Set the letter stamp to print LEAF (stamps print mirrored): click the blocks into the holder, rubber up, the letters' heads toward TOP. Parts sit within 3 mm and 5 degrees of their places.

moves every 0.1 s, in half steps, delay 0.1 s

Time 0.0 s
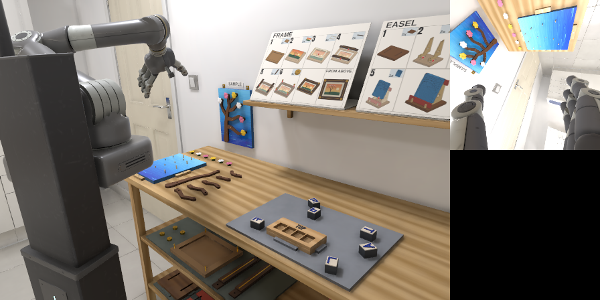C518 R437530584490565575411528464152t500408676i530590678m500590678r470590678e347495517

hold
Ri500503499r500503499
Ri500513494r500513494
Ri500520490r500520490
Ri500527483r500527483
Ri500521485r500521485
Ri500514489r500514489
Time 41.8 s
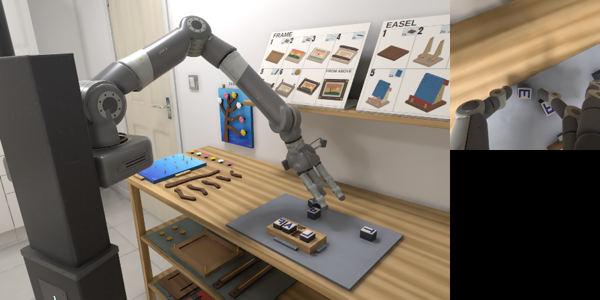C518 R571623502538593505522496403049t500462676i530622659m500535678r470624657e476492524

R500528500
R499524496
R499520498
R500516500
R500512500
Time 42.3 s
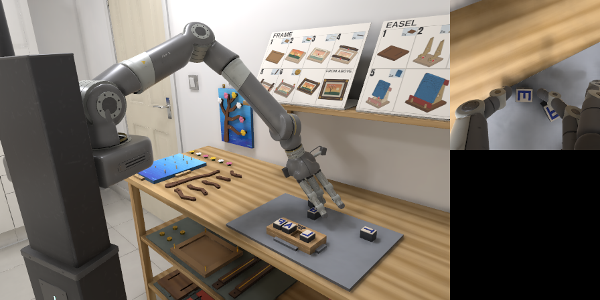C518 R571630502537593504522496402049t500462676i530622659m500535678r470624657e478497524

R500508500
R500504500
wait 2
Rt500505499i500503497m500496500
Rt500506499
Rt500506500m500496501
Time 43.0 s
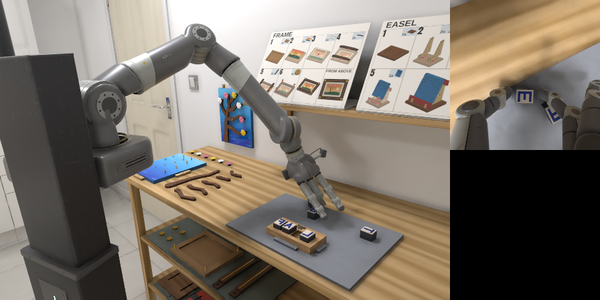C518 R571632502537593504522496403046t500464676i530622660m500533678r470624657e479498524

Rt500505500i500503497m500496500
Rt500504500m500495500
Rt500505500m500495500
Rt500505500m500495500
Rt500502500m500496499
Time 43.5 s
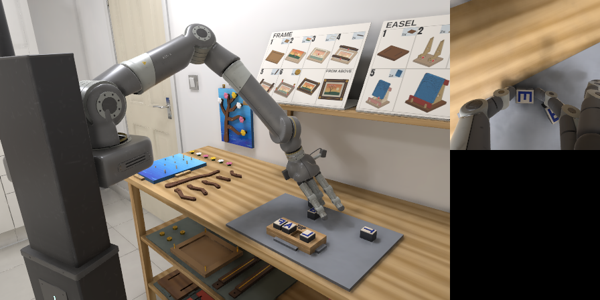C518 R571632502537593504522496402034t500471676i530621660m500527678r470624657e479498524

Rt500507498i500501499m500487496r500496504
Rt500513495i500497502m500479492r500493506
R500498500t500515494i500494505m500477491r500493506
R500482500t500516495i500493505m500476492r500492506
R499462498500502500500i500495503m500476491r500492506e483480505
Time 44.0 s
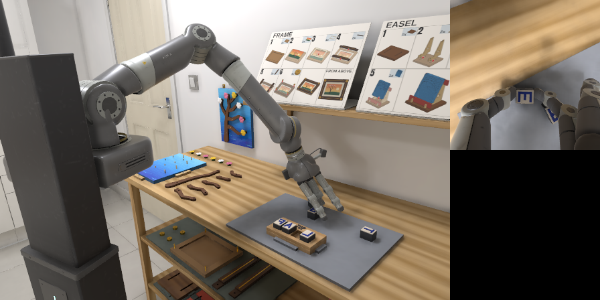C518 R571631502537593504522496402030t500472675i530614666m500526678r470618663e479498524

R497440497500504500500i500496503r500492506
R493428490500508500500i500493504r500492505
R482448464500522500500i500493504r500492505
R465480435500538500500i500496502r500492505
R457498415498552501500i500495502r500492505
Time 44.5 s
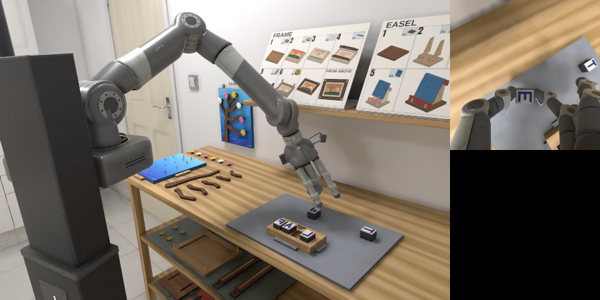C518 R568617496538593499509496400030t500472675i530604672m500526678r470606671e472489525

R451500404498560501500i500495503
R449500398500564500500i500494503r500497501
R449500397500564500500e493534525
R451500398498562501500r500499500
R453502404498560501500i500497501r500497501
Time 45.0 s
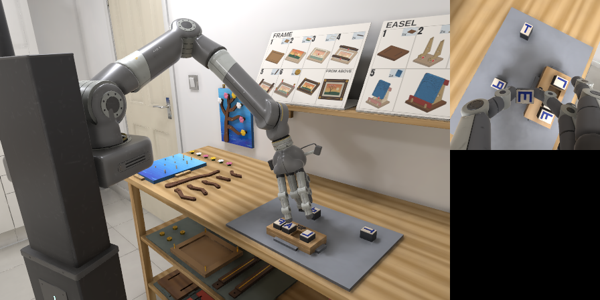C518 R554617468531593479452496412030t500472675i530598675m500526678r470599675e469493530

R460504420498550501500
R471506440498538501500
R483512466498522501500
R494518487
R499514498
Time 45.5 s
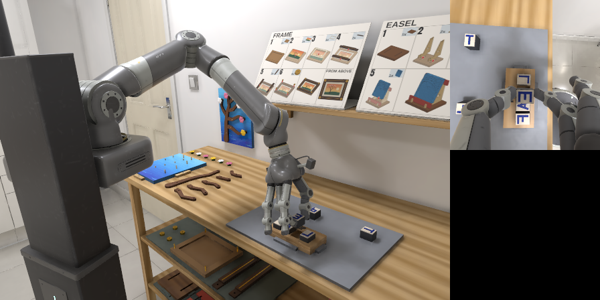C518 R546619452522592469424496435030t500472675i530595676m500526678r470596676e471502533

R500508500500500500500
R501504502
hold
R500500500
hold
hold
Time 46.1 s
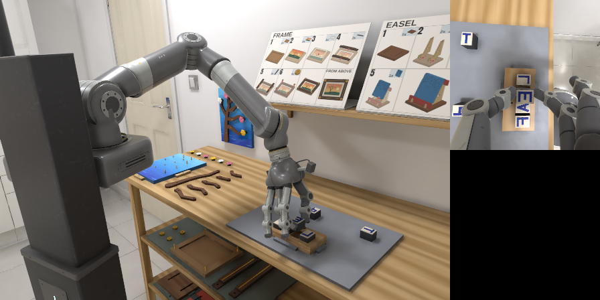C518 R546621452522592469424496435030t500472675i530595676m500526678r470596676e472503532

R502504499
R503508501500498500500
R503514501
R503518501
R500518500
R500514500
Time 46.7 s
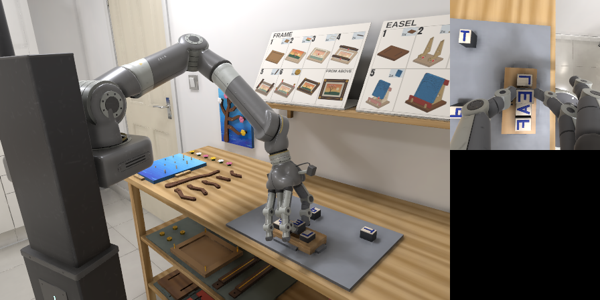C518 R546624452522592469425496434030t500472675i530595676m500526678r470596676e474505532

R500512500
R500510500
R500506500
R500504500
hold
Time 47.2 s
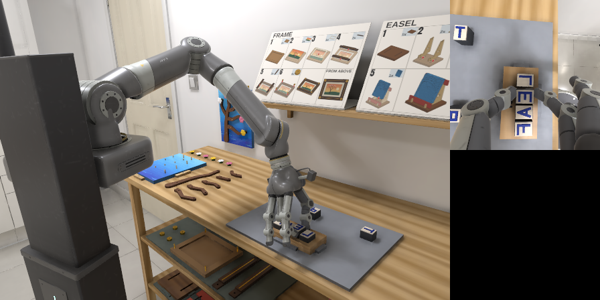C518 R547627452522592469425496434030t500472675i530595676m500526678r470596676e475507532

hold
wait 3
Rt500508498m500488497
R500502500t500499500m500499500
Rt500498500m500501500
R500500500t500497500m500502499
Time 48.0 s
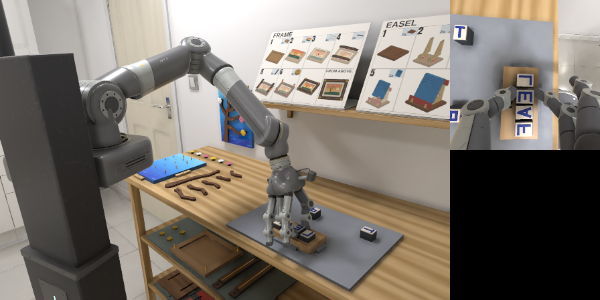C518 R546627452522592469425496434032t500472675i530595676m500527678r470596676e475507532

R500492500t500496500m500503499
R500482500t500493500i500508496m500506500r500508496
R496474499t500494500i500517491r500518490
R490470495i500517490r500520488
R479478488i500516489r500517488
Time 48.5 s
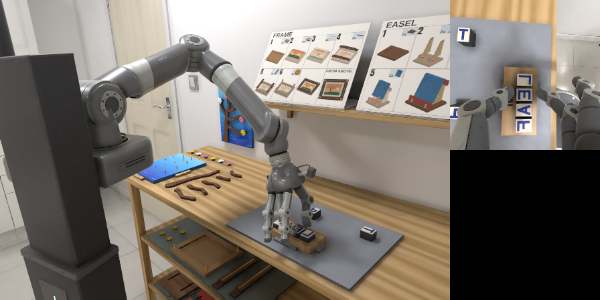C518 R546623452522592469425496434045t500465676i530606670m500533678r470608669e473503532

R469488482i500514489r500512491
R466498479i500511492r500508494
R469504482i500507495r500504496
R479512488
R490518495r500503498
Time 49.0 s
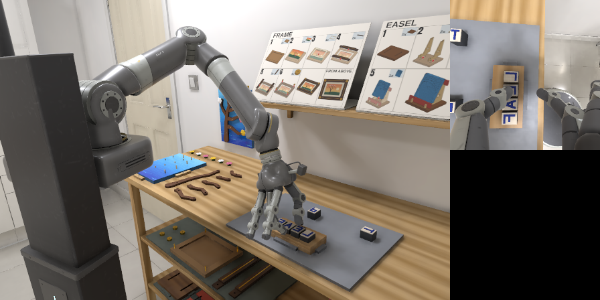C518 R538621447522592469425496434047t500464676i530625657m500534678r470622660e473499530

R497522499r500503497
R498526501i500501499r500504496
R500530500t500498501
R498534501t500497502
Rt500496503i500502498
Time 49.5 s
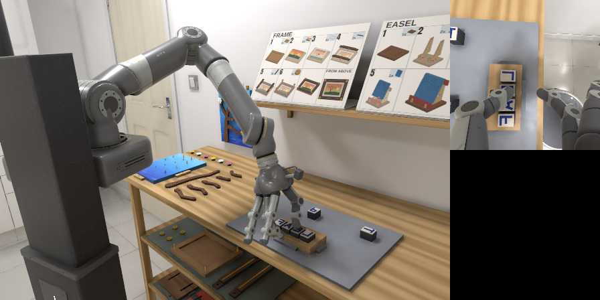C518 R538623447525592470425499434044t500466674i530623659m500534678r470624657e474499530

Rt500495504
Rt500494504
Rt500493504
Rt500488504i500503497m500504500
R497524497t500477503m500513500
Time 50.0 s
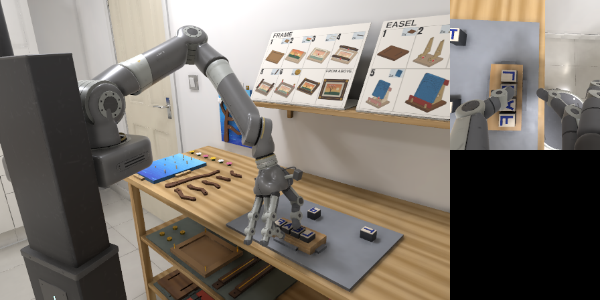C518 R538623447526592471425501434044t500467674i530623659m500534678r470625657e474499529

R497512499t500465502m500521500
R498482501t500462501
R497450505t500463499
R482424502t500492499e456460514
R465414503t500508500e443450514
